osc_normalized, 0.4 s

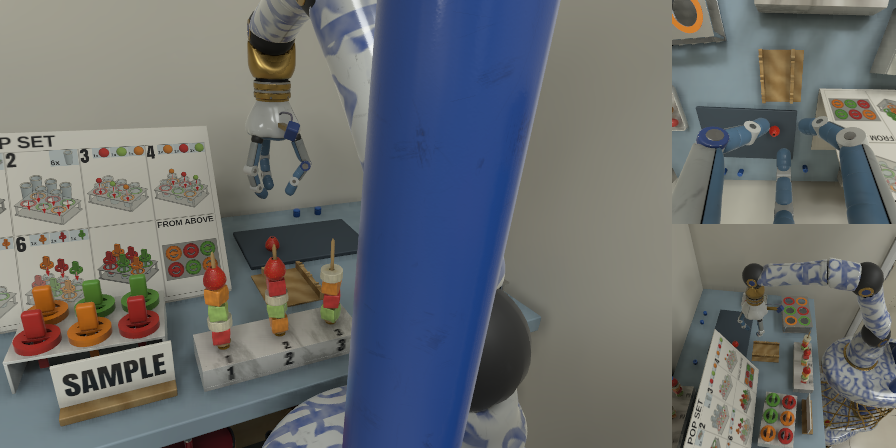R 542 14 181, -1 -1 -100, 49 87 -1, 39, tips 0 -27 147, 24 14 146, -24 13 147. Base. Camera -178 248 438, 82 -41 -40, -43 -90 5

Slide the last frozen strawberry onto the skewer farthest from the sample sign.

[0.390, -0.120, -0.405, 0.000, 0.000, 0.000, 0.45, 0.000, 0.000, 0.000, 0.000, 0.000, 0.000, 0.000, 0.000, 0.000, 0.000, 0.000, 0.000]
